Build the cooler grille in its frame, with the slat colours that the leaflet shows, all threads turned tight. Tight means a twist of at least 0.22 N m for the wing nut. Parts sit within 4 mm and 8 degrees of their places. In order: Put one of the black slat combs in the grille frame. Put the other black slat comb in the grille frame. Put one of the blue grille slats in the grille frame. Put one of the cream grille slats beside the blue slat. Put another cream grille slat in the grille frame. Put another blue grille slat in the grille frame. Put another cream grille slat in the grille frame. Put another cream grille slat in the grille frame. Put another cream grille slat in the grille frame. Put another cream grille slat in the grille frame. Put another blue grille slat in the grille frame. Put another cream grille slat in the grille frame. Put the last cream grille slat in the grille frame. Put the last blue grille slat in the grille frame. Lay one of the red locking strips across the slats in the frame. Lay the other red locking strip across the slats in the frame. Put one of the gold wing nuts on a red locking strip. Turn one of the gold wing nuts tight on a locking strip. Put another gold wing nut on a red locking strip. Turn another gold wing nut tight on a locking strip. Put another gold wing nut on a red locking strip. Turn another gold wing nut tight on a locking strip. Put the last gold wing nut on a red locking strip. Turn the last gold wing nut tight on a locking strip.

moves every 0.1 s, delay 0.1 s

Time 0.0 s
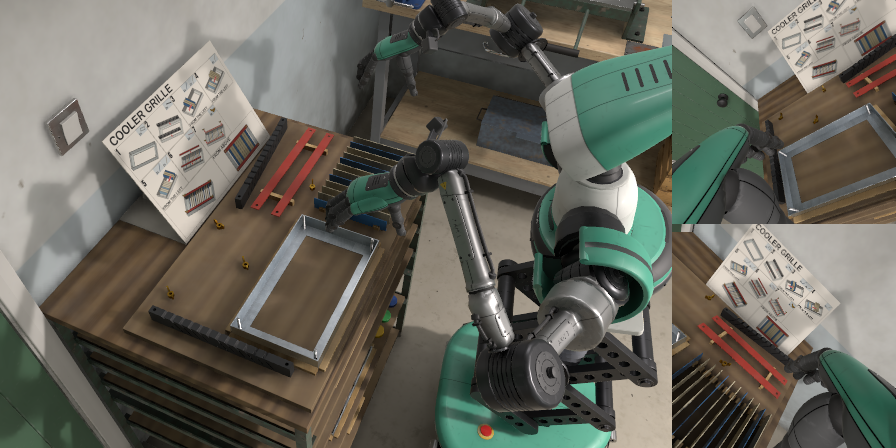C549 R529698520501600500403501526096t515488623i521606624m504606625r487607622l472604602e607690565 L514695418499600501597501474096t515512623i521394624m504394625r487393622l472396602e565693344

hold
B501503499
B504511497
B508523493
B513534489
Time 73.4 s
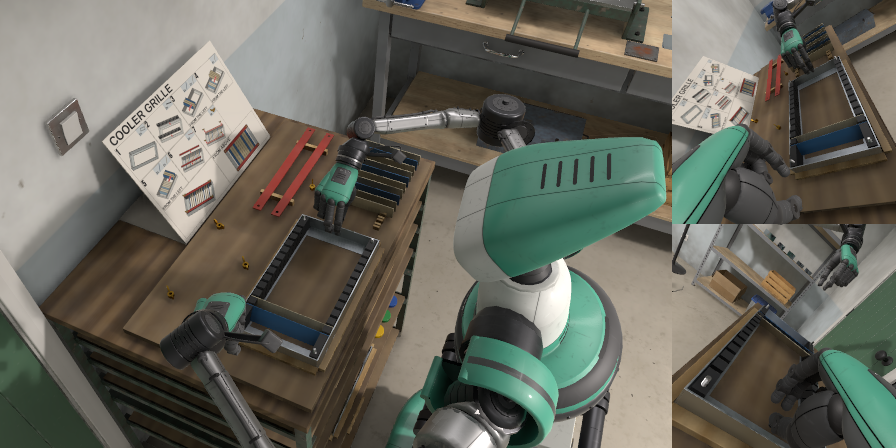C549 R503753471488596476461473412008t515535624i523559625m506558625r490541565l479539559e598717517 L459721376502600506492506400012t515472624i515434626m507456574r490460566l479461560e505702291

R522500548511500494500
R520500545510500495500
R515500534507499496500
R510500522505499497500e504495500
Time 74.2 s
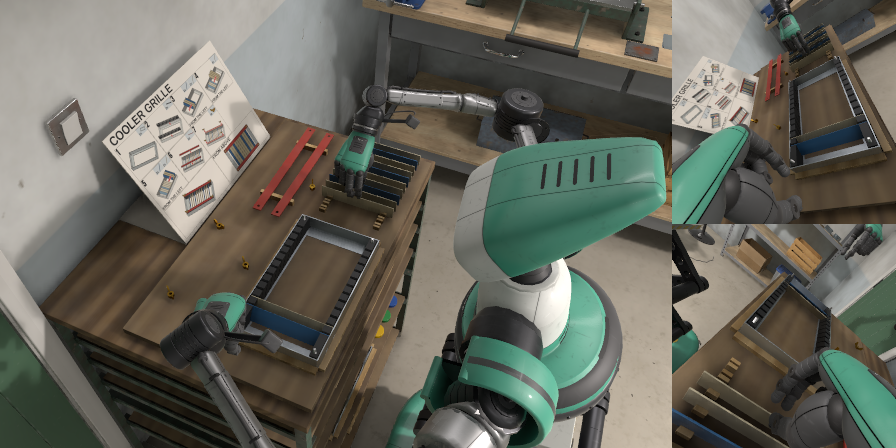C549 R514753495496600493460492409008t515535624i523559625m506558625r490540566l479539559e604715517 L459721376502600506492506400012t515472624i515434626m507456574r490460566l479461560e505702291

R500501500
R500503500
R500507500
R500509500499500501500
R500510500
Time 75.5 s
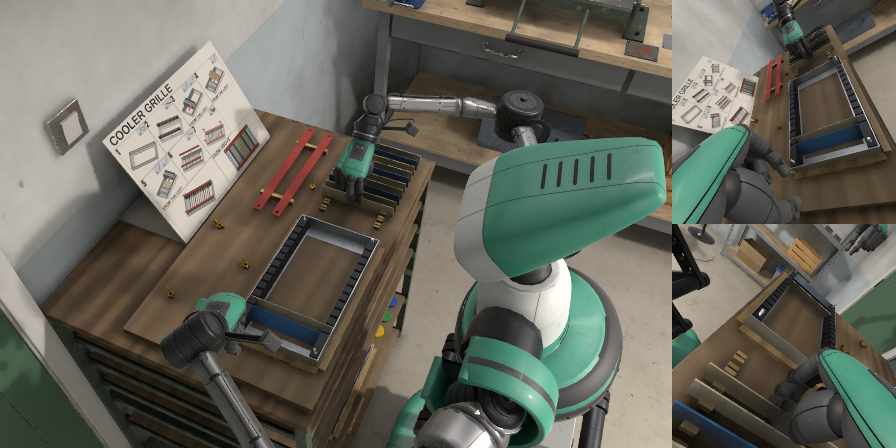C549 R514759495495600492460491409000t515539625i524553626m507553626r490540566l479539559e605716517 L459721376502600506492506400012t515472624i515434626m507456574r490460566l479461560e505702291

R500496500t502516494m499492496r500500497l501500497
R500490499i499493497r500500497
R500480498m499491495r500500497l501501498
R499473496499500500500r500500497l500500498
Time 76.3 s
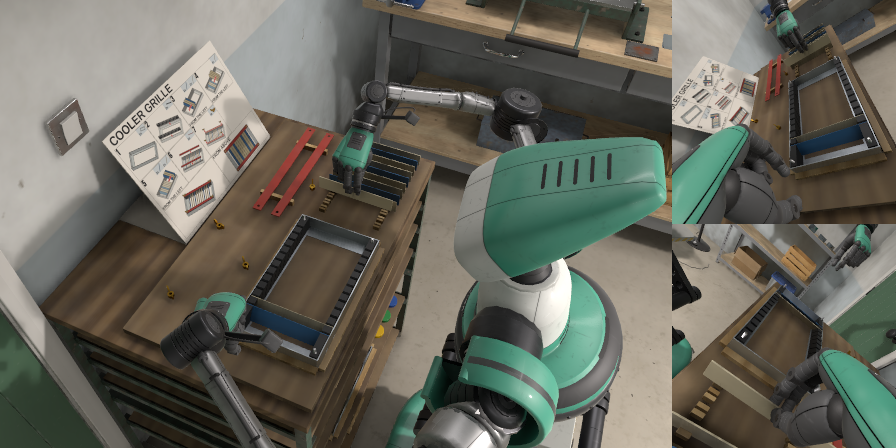C549 R511747489494599488460486409000t515541624i524553625m506552625r490540559l479540554e602714517 L459721376502600506492506400012t515472624i515434626m507456574r490460566l479461560e505702291

R477494450487500505500e482502499
R477497449487500505500e481505499
R477501449487500505500i498494498r499501499l500501499e479509498
R476504448486499505500e477512497
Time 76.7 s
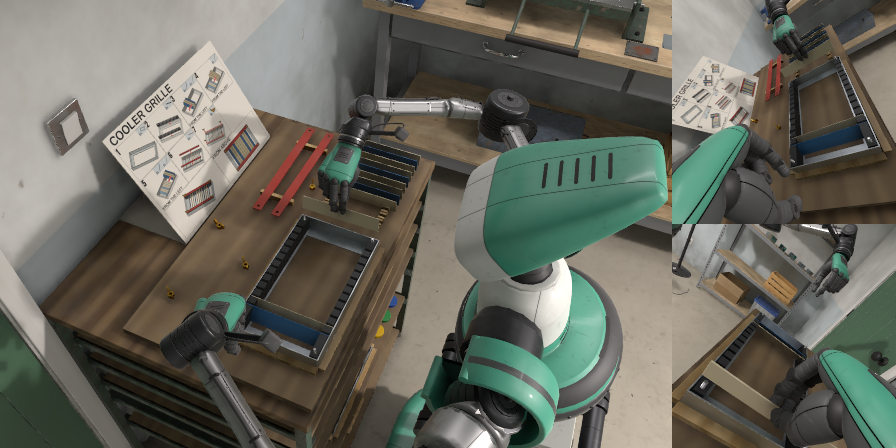C549 R502743469489595471462469413000t515541624i524553625m507552625r490541557l478541552e595715516 L459721376502600506492506400012t515472624i515434626m507456574r490460566l479461560e505701291

R476504449486500505500
R477506449487500504500i499493497r500502499
R477506448487500505500
R477507449487500505500e471519489
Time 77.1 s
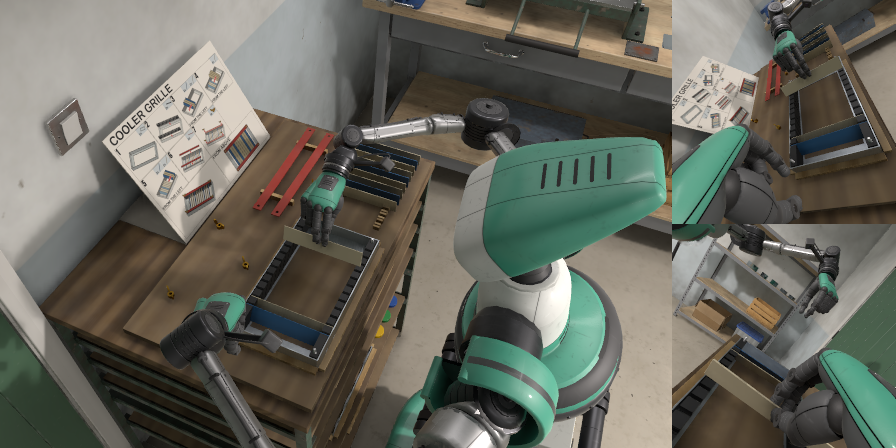C549 R491745444484586452465450421000t515541624i523553625m507552625r490543556l478542551e582723513 L459721376502600506492506400012t515472624i515434626m507456574r490460566l479461560e505702291

R479509455488500504500e474519488
R483510463490500504500e478522487
R489510477e487522490
R495508489497501502500
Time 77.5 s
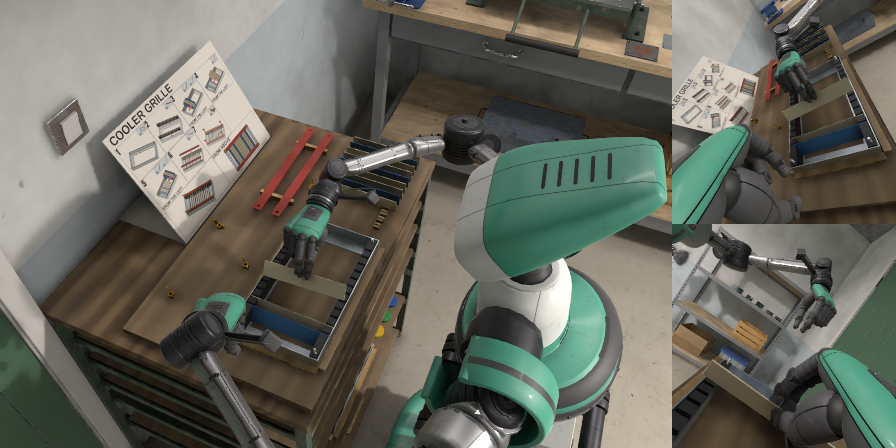C549 R484747428480578440468437429000t515541624i524553625m507552625r490543556l478542551e574729509 L459721376502600506492506400012t515472624i515434626m507456574r490460566l479461560e505702291

R498505497
hold
R500500500500500500500
hold
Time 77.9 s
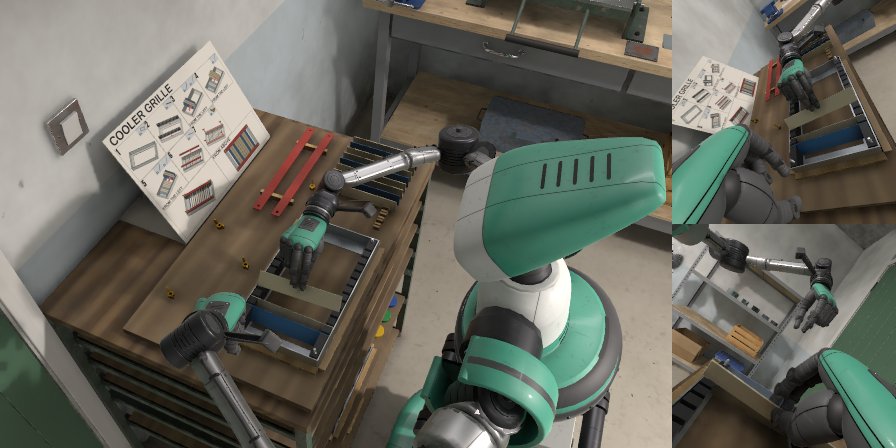C549 R482750425479576438468435431000t515541624i524553625m507552625r490543556l478542551e572733508 L459721376502600506492506400012t515472624i515434626m507456574r490460566l479461560e505702291

hold
R500502499501498501500
R499504498501497501500
R498505497501498501500
R498505497
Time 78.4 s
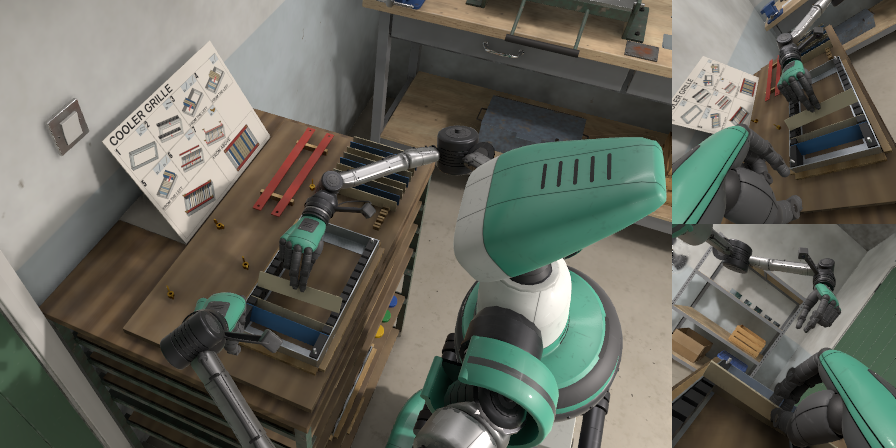C549 R482751424479576439470435430000t515541624i524553625m507552625r490543556l478542551e571733507 L459721376502600506492506400012t515472624i515434626m507456574r490460566l479461560e505702291

R497504498
R497503499
R498503498
R499504497501501501500
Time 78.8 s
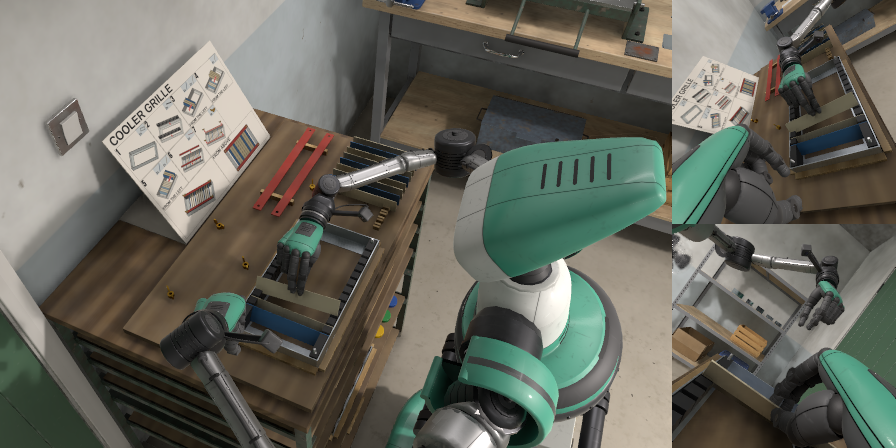C549 R481753423479576439471436429000t515541624i524553625m507552625r490543556l478542551e570735506 L459721376502600506492506400012t515472624i515434626m507456574r490460566l479461560e505702291

R500506495501502503500
R500507494501503504500
R500510493501502503500
R499510492501501502500
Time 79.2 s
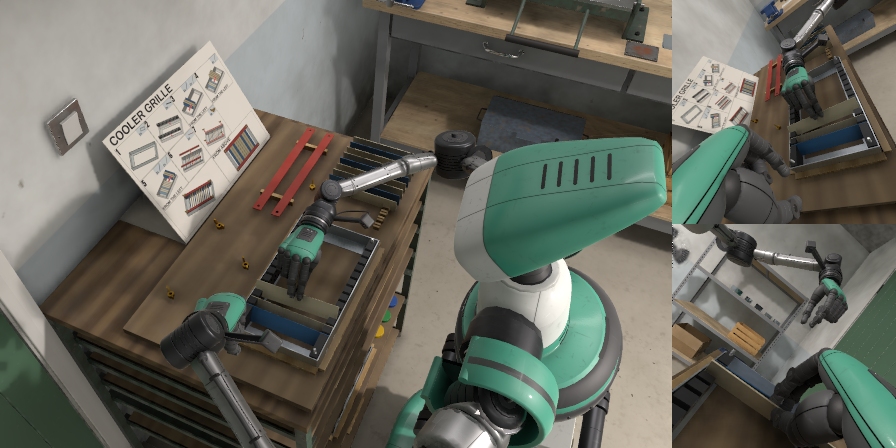C549 R481755422475576440471435429000t515541624i524553625m507552625r490543556l478542551e571736506 L459721376502600506492506400012t515472624i515434626m507456574r490460566l479461560e505702291

R499510492501501501500
R499508494
hold
R500501500
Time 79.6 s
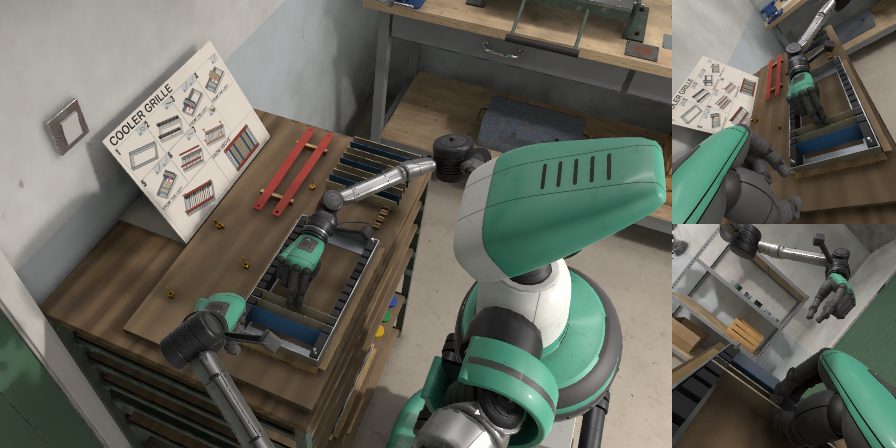C549 R480759419473577442471436429000t515541624i524553625m507552625r490543556l478542551e570738505 L459721376502600506492506400012t515472624i515434626m507456574r490460566l479461560e505702291

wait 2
Rt501511496i499495498m499494497
R500499501t500504499i500498499m500498499
Rt500499500i500501500m500501500
R500498501t500499500i500501500m500501500
R501495502t500498500i500502500m500502500
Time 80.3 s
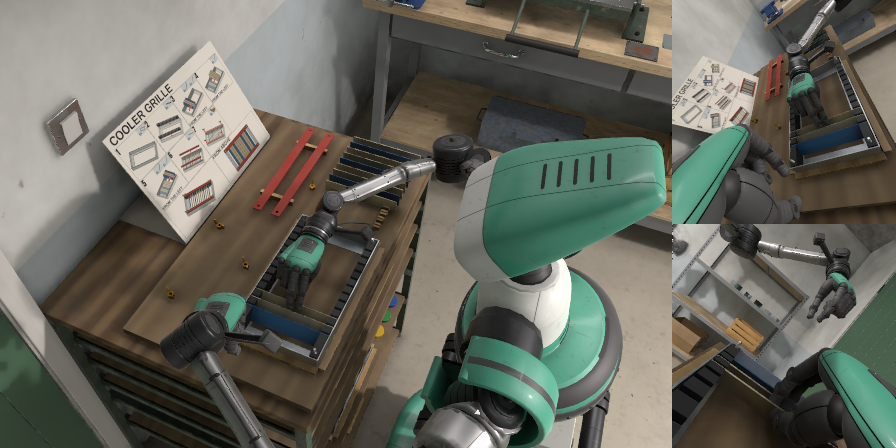C549 R480759419473577442471436429000t516539624i524554625m507554625r490543556l478542551e570738505 L459721376502600506492506400012t515472624i515434626m507456574r490460566l479461560e505702291

R503491505t500498500i500502500m500502500
R506487512501500499500
R510485521503500498500m500502500r500499501l500500501
R515487534506500497500t500499500i500501500m500503500r500498504l500499504e520480514
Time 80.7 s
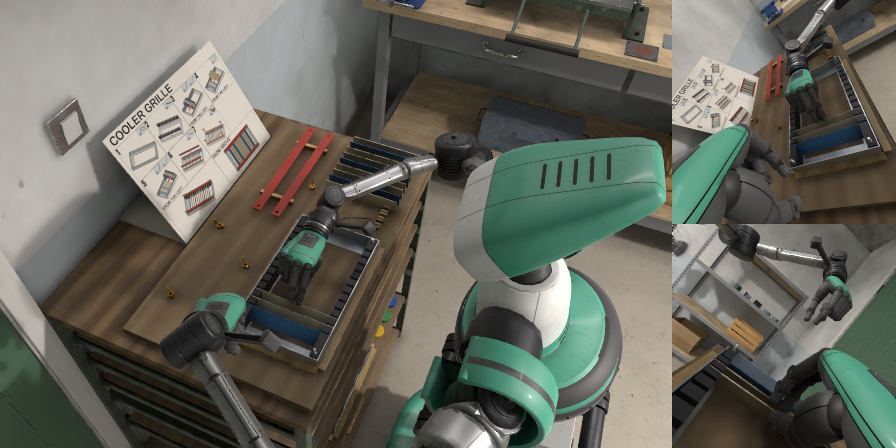C549 R482755422474578443471437428004t515537624i524556625m507556625r490543556l478542551e573734508 L459721376502600506492506400012t515472624i515434626m507456574r490460566l479461560e505702291

R520492544508500497500m499502500r500499503l500499503e527478516
R523496550509500496500t500499500i500501500r500498506l501498505e531480515
R524499552510500495500r500499504l500500503e531483512
R524499553511500494500t500499500r500500504l500500503e530484509
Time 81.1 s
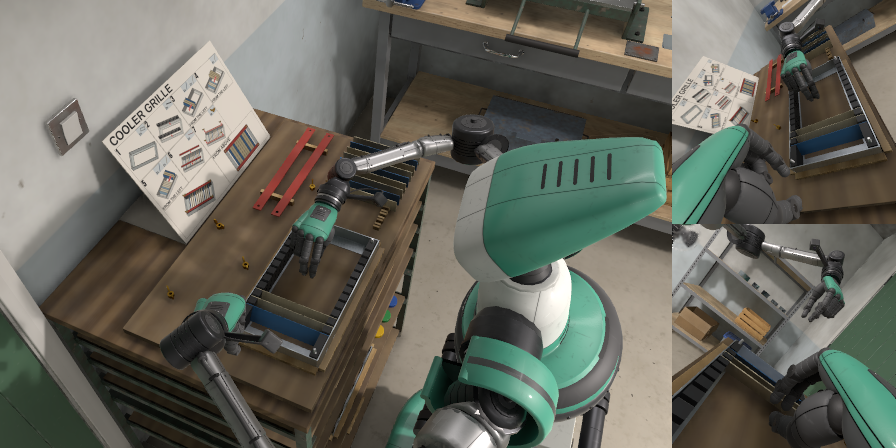C549 R489753438476584450468445423006t515536624i524557625m506558625r490541560l478540555e582728513 L459721376502600506492506400012t515472624i515434626m507456574r490460566l479461560e505702291

R524499553511500495500r500500502e528485507
R524500552510500495500r500500502l501500501e526487505
R524500553510500495500r500500502l501500501e525487504
R524500553510500494500r500500502
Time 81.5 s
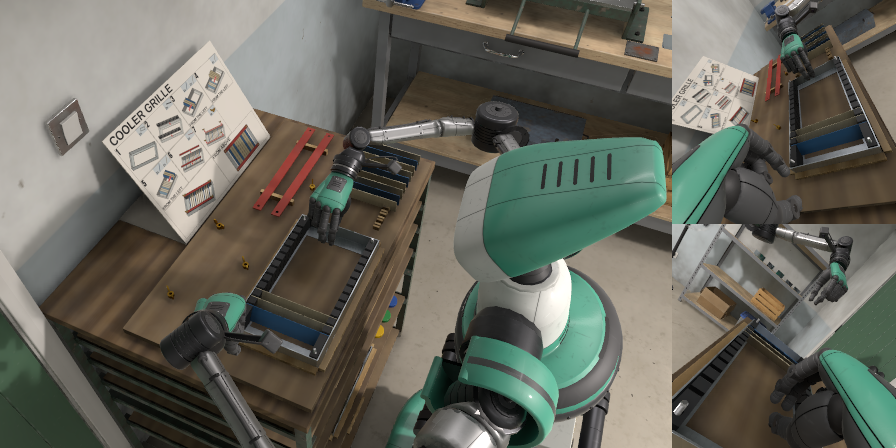C549 R500753463483592465464461415007t515535624i524558625m506558625r490541565l478540558e596721516 L459721376502600506492506400012t515472624i515434626m507456574r490460566l479461560e505702291

R524500553510500494500l500499501
R524500553511500495500
R524500553511500495500
R523500551510500495500
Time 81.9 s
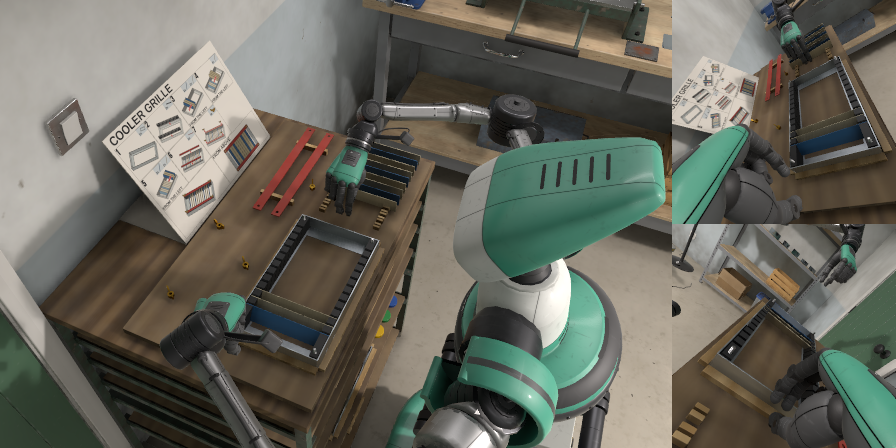C549 R509753482488596476462474411007t515535624i524558625m506558625r490541566l478539559e603718517 L459721376502600506492506400012t515472624i515434626m507456574r490460566l479461560e505702291

R521500547509500495500
R516500537507500496500
R510500524505500497500
R505500511503500498500
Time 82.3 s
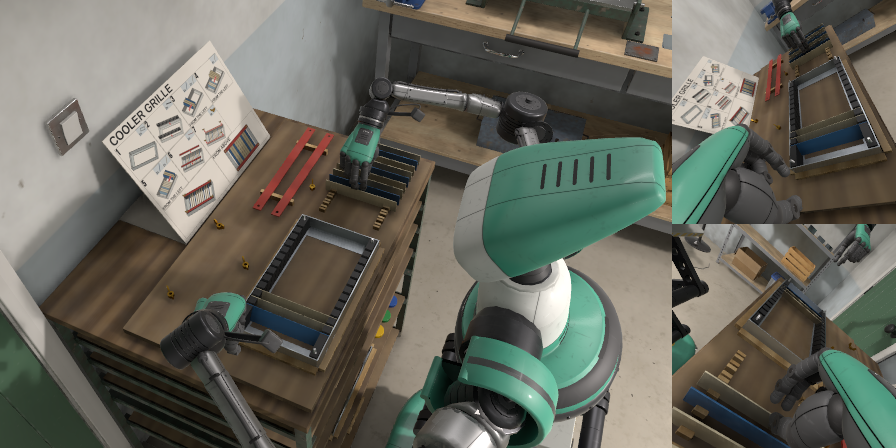C549 R518753503494599489460488409008t515535624i524558625m506558625r490541566l478539559e607716516 L459721376502600506492506400012t515472624i515434626m507456574r490460566l479461560e505702291

hold
hold
hold
hold
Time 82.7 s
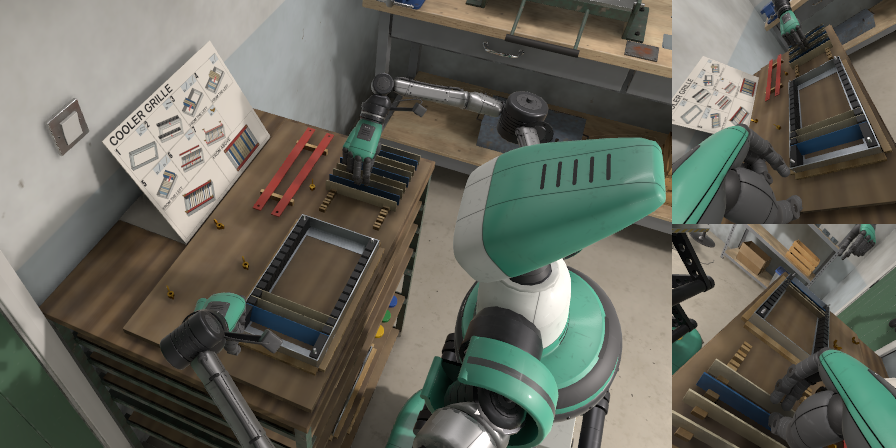C549 R518753505496599491460490409008t515535624i524558625m506558625r490541566l478539559e607716516 L459721376502600506492506400012t515472624i515434626m507456574r490460566l479461560e505702291

R500501500
R500503500
R500506500
R500509500
R500510500
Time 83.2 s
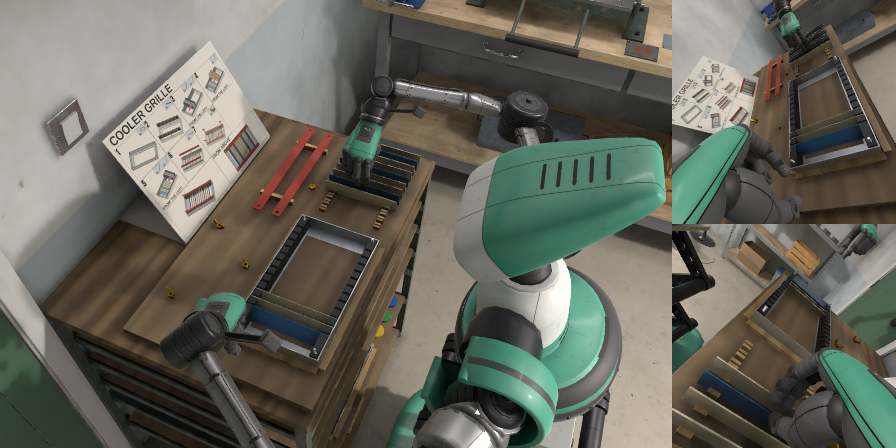C549 R518755505496599491460490409008t515535624i524558625m506558625r490541566l478539559e607717516 L459721376502600506492506400012t515472624i515434626m507456574r490460566l479461560e505702291

R500510500t500502500i500498500m500497500
R500507500t500504500i500496500m500495500
Rm500495500
R500501500t500504500i499496500m500495499
